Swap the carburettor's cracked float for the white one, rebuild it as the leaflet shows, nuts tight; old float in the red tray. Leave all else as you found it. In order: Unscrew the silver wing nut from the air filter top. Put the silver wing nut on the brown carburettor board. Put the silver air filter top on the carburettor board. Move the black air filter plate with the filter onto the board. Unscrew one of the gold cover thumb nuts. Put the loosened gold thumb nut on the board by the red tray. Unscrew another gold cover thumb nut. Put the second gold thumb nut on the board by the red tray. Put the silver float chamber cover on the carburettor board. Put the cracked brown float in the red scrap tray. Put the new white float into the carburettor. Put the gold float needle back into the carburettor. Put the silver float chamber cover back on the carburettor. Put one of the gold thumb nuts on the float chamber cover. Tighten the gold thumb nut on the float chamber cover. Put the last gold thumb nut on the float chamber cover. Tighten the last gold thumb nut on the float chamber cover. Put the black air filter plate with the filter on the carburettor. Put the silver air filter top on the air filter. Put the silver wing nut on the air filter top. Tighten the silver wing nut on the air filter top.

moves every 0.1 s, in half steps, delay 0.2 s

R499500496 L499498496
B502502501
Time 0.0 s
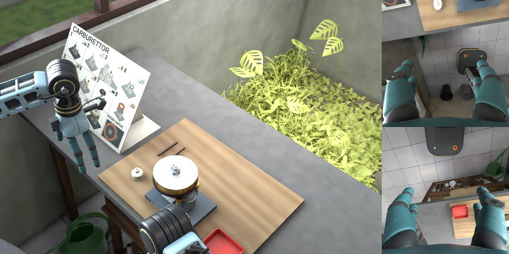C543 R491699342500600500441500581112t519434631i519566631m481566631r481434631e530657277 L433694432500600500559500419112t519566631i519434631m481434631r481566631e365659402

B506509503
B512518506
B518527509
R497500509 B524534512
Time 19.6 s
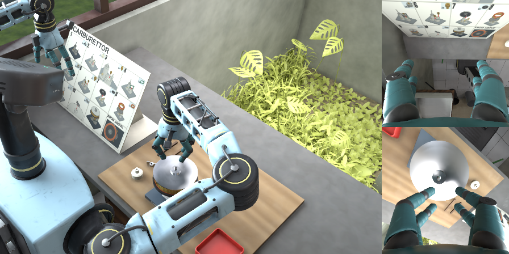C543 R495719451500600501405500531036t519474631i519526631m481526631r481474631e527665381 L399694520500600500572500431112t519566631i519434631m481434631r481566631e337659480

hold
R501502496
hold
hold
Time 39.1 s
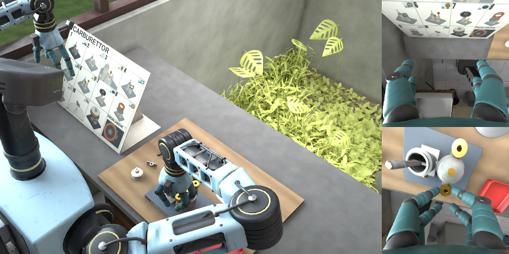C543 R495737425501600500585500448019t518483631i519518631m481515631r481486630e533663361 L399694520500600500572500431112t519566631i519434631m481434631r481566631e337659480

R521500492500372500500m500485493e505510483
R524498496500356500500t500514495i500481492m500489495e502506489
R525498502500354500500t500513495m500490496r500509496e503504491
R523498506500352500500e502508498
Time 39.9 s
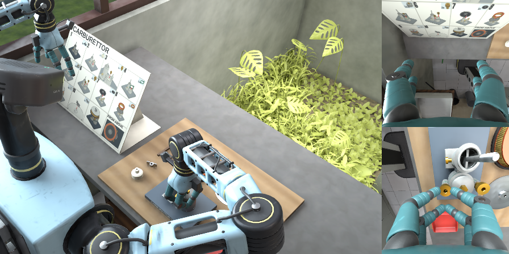C543 R502737426500600500557500582016t519484631i519516631m481505628r481494627e534666359 L399694520500600500572500431112t519566631i519434631m481434631r481566631e337659480

R497500494502524500500t500497500i500503500m500503500r500497500
R491500485502588500500t500496500i500505500m500505500r500495500
R487500482500628500500t500495500i500506500m500511502r500490502e499492494
R483500483500644500500t500497500i500504500m500511502r500490502e496488501
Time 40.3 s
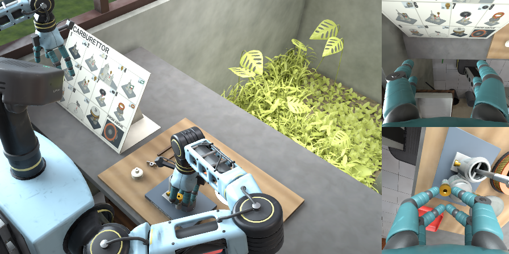C543 R501737426500600500563500577022t519480631i519519631m481509628r481490628e534666359 L399694520500600500572500431112t519566631i519434631m481434631r481566631e337659480

R480500487500648500500i500505500m500510502r500491502e496486503
R478500492500648500500t500505500i500497501m500499502r500501502e495488509
R475500496500648500500i500496500m500498501r500502501e496492515
R476498500500640500500t500505500m500496501r500503501e495490519
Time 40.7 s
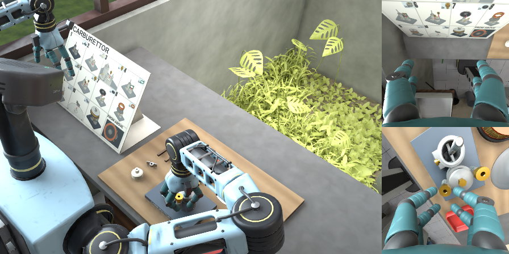C543 R498737425500600500600500500024t519480631i519521631m481518631r481483631e533664359 L399694520500600500572500431112t519566631i519434631m481434631r481566631e337659480

R482498503500604500500t499500500i500495500m500498500r500502500e496492515
R492498501500552500500t500503499i500495499m500495499r500504499
R505500495500476500500t500508497i500488496m500488495r500511496
R515500491500412500500t500513495i500481492m500482492r500517492
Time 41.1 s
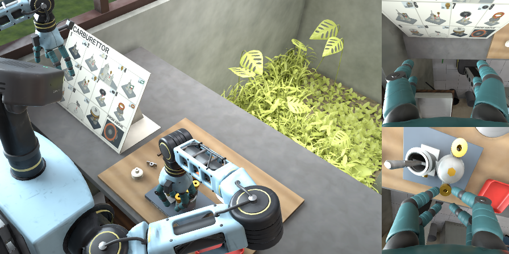C543 R495737425500600500585500448019t518482631i519518631m481514631r481485631e533663361 L399694520500600500572500431112t519566631i519434631m481434631r481566631e337659480

R521500492500372500500e506512485
R524498496500356502500t500513495i500481492m500490495r500511495e504506485
R523498502500354500500
R521498507500352500500
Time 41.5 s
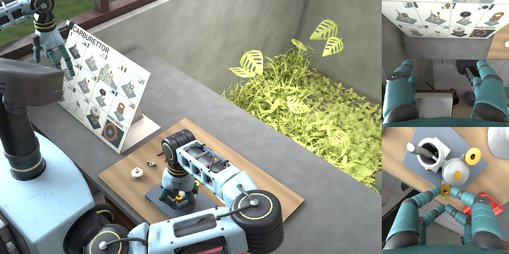C543 R498737425500600500600500508016t519484630i519516631m481505627r481494627e533664359 L399694520500600500572500431112t519566631i519434631m481434631r481566631e337659480

R520498511500352500500
R516500513500360500500t500509497i500486495m500493497r500507497e501508506
R510498510500396500500t500503499i500495498m500498499r500502499e499502508
R505500507502438500500t500499500i500501500m500501500r500499500e499498506
